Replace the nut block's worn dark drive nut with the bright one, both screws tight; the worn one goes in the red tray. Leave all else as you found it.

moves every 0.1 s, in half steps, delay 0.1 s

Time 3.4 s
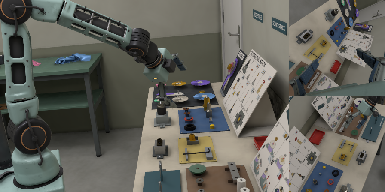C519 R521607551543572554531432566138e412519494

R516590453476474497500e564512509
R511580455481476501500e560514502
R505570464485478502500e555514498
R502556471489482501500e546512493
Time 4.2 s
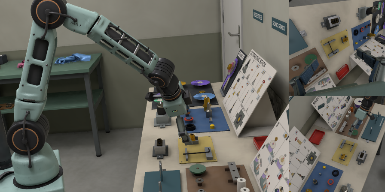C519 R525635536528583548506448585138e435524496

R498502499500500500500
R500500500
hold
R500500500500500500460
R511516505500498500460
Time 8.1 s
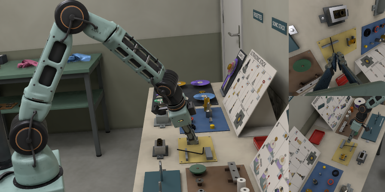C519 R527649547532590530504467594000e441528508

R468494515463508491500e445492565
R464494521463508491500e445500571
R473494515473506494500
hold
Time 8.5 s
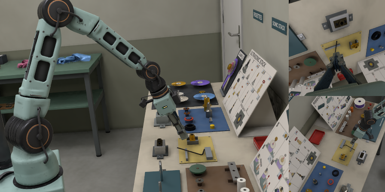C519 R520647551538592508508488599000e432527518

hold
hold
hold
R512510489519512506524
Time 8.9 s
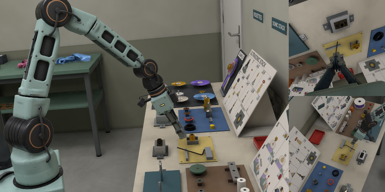C519 R520647551539592505509491599000e430527521

R523518478538522512500
R527522473549528519500e556504440
R520522481552532522500e557510444
R518522489552530522500e557516444
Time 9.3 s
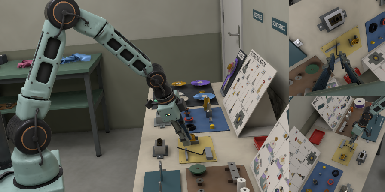C519 R524651547532592524527467590024e438528513

R513524491537520515500e549518454
R507526498520512508500
R502518501509506505500
hold
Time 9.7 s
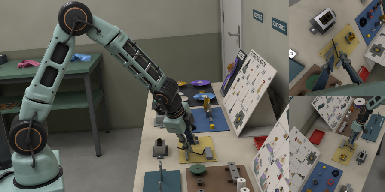C519 R526657545527587541543451576024e448531504

hold
hold
R503512509500500500487
R506524514
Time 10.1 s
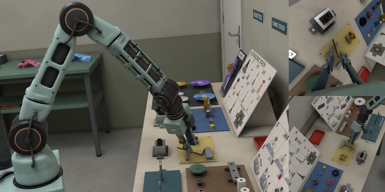C519 R526657545527587541544451576024e449532503

R507528517
R507522512501500498500
R506516508
R505512506
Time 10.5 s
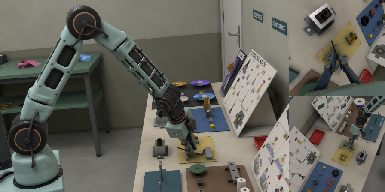C519 R528662548527587541543451576011e454535504

R502506501
hold
R499502498
hold
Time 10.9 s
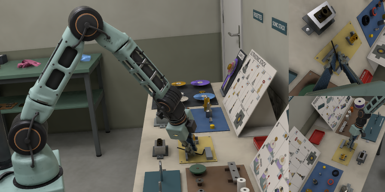C519 R528663549527587541543451575011e455535504

hold
R500502500500500500489
hold
hold
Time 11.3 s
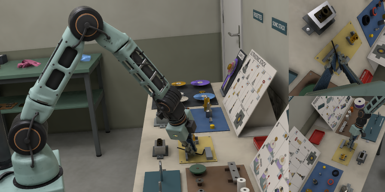C519 R528664548527587541543451575004e455536504

hold
hold
hold
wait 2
R500476500
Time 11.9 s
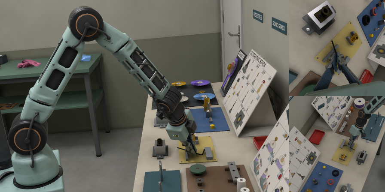C519 R528664548527587541543451575003e455536504

R498452501496498499500
R484440505481498494500
R473442513466498490500e415464552
R466456515458500487500e417474559
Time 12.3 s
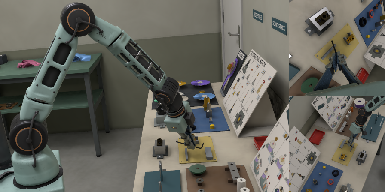C519 R526654549529589534541456580003e442529510

R466476515455498489500e430488566
R465486519455498489500e439498571
R461490519451498489500e446508575
R454492520438496490500e447522591
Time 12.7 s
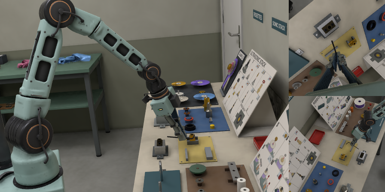C519 R519649553536593509537477590003e431528520

R451494523428496489500e449542612
R448492526421498491500
R446492525422500495500
R441494528423500500500
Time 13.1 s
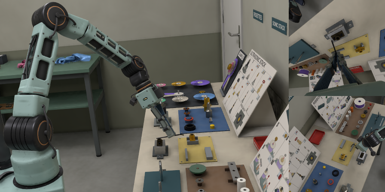C519 R508647558542584466534520592003e421535542

R434496530424502504500
R429500535431506506500
R429506535441506507500
R446516525463504505500
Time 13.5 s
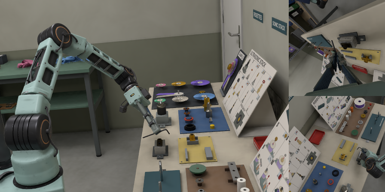C519 R494645564540555427535565568003e417556565

R466524515482502503500
R486524506
R496520501
R500512500
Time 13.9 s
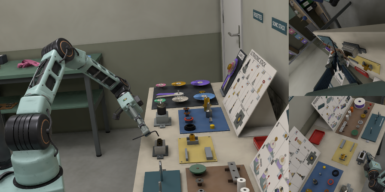C519 R486649568538542417534577554003e415568572

hold
hold
hold
R501506498498500501500
R501514498
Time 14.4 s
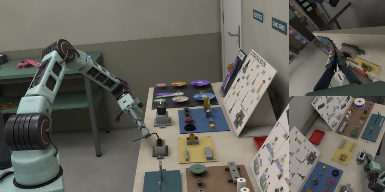C519 R486651568537543418534576555003e415568573

R502520501496498501500
R504518501
R504516499498498499500
R504514499
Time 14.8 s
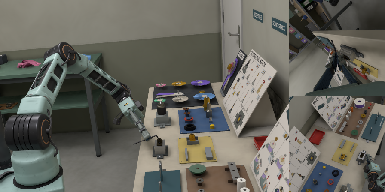C519 R487654568538540417533578553003e416572574

R502508501499500502500
R500502500499500502500
hold
hold
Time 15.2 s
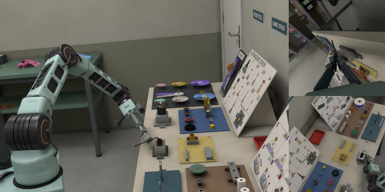C519 R487656568538540417533579552003e416573575

R500502500500500500514
hold
hold
hold
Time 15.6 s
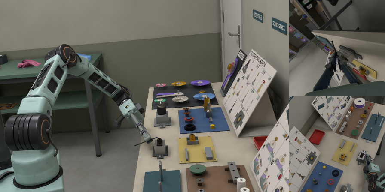C519 R487656568539539417533579552017e416573575

hold
hold
R496492505506498502500
R494482513516496503500
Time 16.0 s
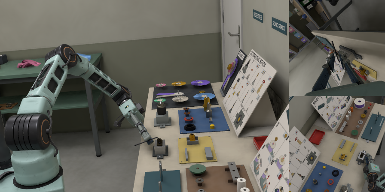C519 R487656568539540417532578553020e416573575

R498474514534492504500
R507474504555486506500
R510480495567484508500
R511486491570482511500
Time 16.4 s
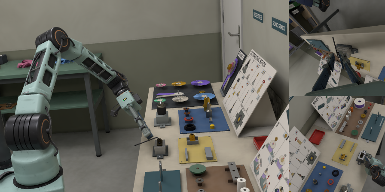C519 R488651570543568441523555580020e413549559

R516490488571484513500
R517490484571486515500
R517490484561488512500
R515488484543490509500
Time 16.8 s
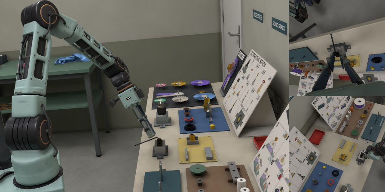C519 R491649567540590482511515598020e415531537

R511492491524494505500
hold
R502500501502500501500
hold
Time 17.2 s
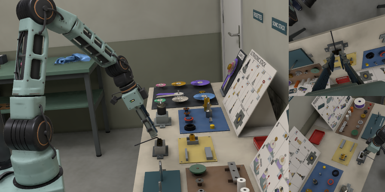C519 R493647565538593498507500600020e417525523

hold
R504512499500504500492
R509524498501506498500
R509524497
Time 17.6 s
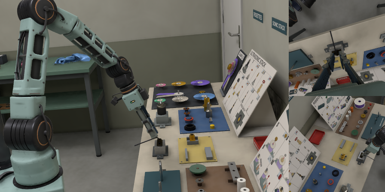C519 R494649565538593497509499600017e417525524

R507516498500502500500
hold
hold
hold
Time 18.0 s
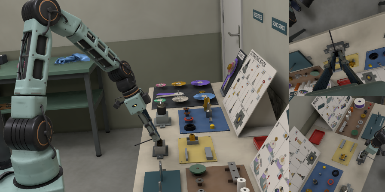C519 R495652564538592497510500599012e419527527

R500500500500500500488
hold
hold
hold
hold
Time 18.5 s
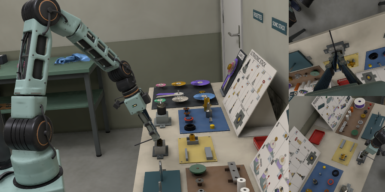C519 R495652564538592497510500599004e419527527

hold
hold
hold
R498480501
R496462501500502500500
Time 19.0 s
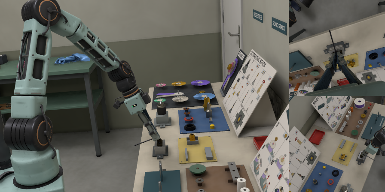C519 R495652564538592496510500599003e419527527

R496460499506514502500
R501470498513532504500
R508482494520558508500
R511490493528580513500
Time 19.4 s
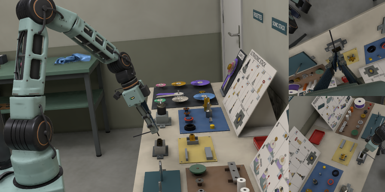C519 R495644564534594497534491594003e417525522

R512498493531594516500
R511502493529598515500
R510504495524598516500
R510504495522600517500
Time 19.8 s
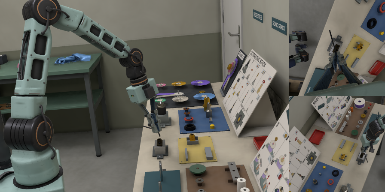C519 R497644562522598497583483552003e420526525

R510506495518602516500
R508510494514600517500
R506512495510592516500
R505516497506584514500
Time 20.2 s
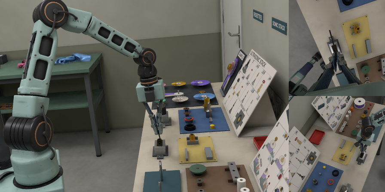C519 R499645561507600499597493478003e425530530

R502516499503556509500
R500514500501530504500
R500508500
hold
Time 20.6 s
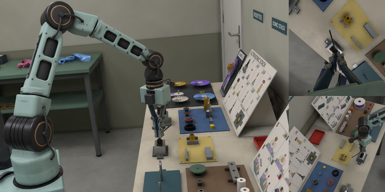C519 R500648561501600500583499444003e428533535

R500500500500500500500
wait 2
R500504500502500501500
R500506500
R501506498
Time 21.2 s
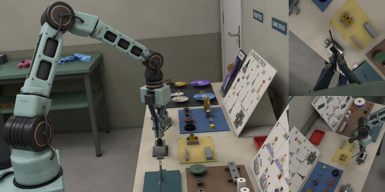C519 R500649561501600500583500444003e429534536

R500506500
hold
hold
R499502502
R499500502
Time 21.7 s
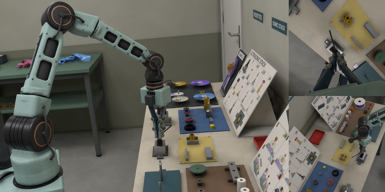C519 R500649561501600500583500444003e429534536

hold
R499500502
R499502502
R499504502500498500500
R500504500500490500500
